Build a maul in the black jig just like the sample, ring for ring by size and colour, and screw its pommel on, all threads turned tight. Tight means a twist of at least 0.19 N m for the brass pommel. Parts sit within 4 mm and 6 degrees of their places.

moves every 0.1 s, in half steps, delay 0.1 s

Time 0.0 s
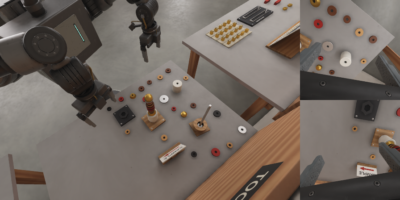C558 R443620312500600500553500585110e386544289 L490630399500600500553500585110e495554459

hold
B500500503
B500500512
B500500525
L501500504 B500500538
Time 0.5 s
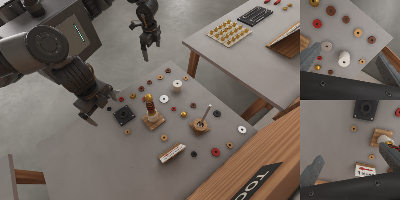C558 R445621313500600500551500586110e388544289 L490630401500600500551500586110e494554460

R503498505 B500500548
B500500557
R502500502 B500500565
R500500502 B500500572
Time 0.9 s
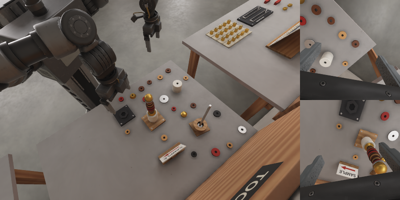C558 R460620327500600500538500593110e405544295 L491630421500600500538500593110e488554478

L500500502 B500500577
B500500580
B500500580
B500500578
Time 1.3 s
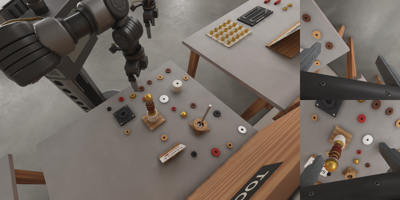C558 R479621353500600500516500599110e432544308 L488630451500600500516500599110e471555505

B500500576
B500500571
B500500562
B500500554
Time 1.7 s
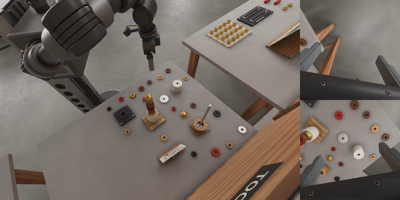C558 R490620380500600499495501600110e454544327 L478630478500600500494500600110e450555528

B500500544
B500500533
R501500496 L501498496 B500500521
hold
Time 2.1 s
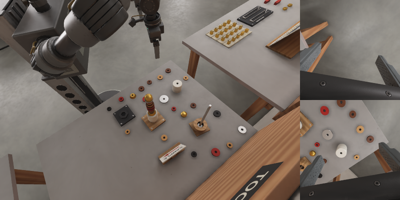C558 R494620396500600499483501598110e466544340 L470630492500600500483500598110e434555539

R499500496 B507500501
R499500496 L501500496 B520500499
B535500500
B547500501
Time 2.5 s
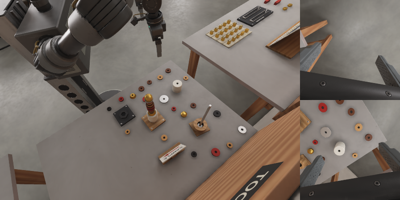C558 R498620397501600500482500598110e471544342 L473629493501600500482500598110e436554541

B555500501
B561500501
B562500501
B561500501
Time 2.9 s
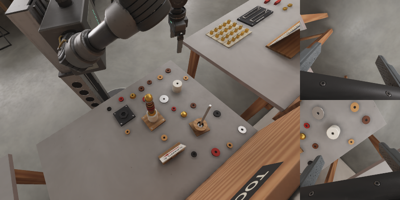C558 R522620402500600500482500598110e493544346 L498630498500600500482500598110e458555545

B555500500
B546500500
B535500500
B520500500
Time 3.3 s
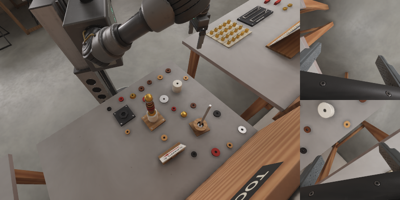C558 R545621406499600499482500598110e516544351 L520630502499600500481500598110e481555549

B507500499
B500500494
B499500485
B500500475
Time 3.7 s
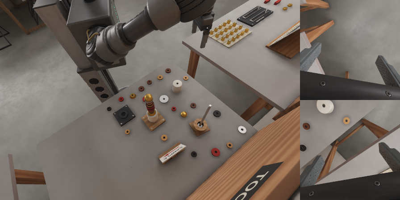C558 R546620406500600499483501598110e520544351 L523630501500600500482500598110e486555550

R505502497 B500500466
L505500497 B500500459
B500500451
R496498497 L496498497 B500500444
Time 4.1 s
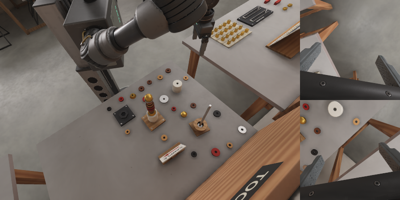C558 R544621391500600499493500600110e513544342 L531630489500600500493500600110e497555542

B500500436
B500500431
B500500426
L500498498 B500500422
